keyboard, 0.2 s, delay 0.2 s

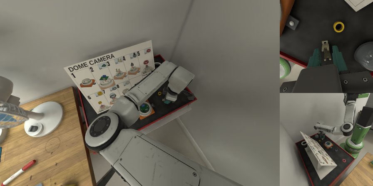R 171 543 221, 0 100 0, 30 0 95, 30. Base. Head -11 64. Camera 571, 0 90 44, 100 0 0

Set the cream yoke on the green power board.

> x20
